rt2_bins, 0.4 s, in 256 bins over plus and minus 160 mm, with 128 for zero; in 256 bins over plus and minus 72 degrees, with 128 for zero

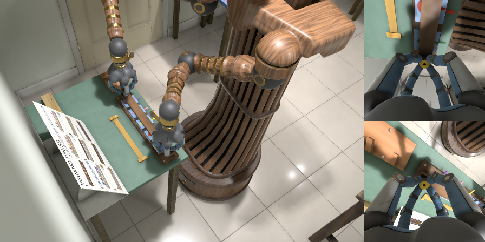R 516 -225 87, 0 0 -100, 9 100 0, 23, tips 0 -21 178, 21 0 178, 0 21 178, -21 -1 179. L 473 170 87, 0 1 -100, -55 -84 -1, 22, tips 0 21 178, 21 -1 179, -1 -20 178, -21 1 179. Camera 831 803 1383, -31 -47 -83, -88 48 6

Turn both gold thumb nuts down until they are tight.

0 128 128 128 128 128 57 245 128 128 128 128 128 128 128 128 128 128 128 128 128 128 128 128 129 54 246 128 128 128 128 128 128 128 128 128 128 128 128
